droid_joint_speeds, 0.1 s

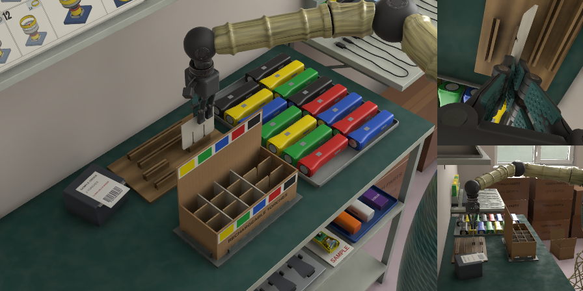R joints 97 19 78 74 -81 -82 -38, 877 13 912, 0 0 -100, 100 5 0, 2. Torso joints 604. Base. Camera -190 893 2108, 54 -48 -69, -66 -75 -1

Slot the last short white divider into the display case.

[0.22, 0.06, 0.06, 0.09, 0.14, -0.17, 0.11, 1.00, 0.002, 0.000, 0.000, 0.00]
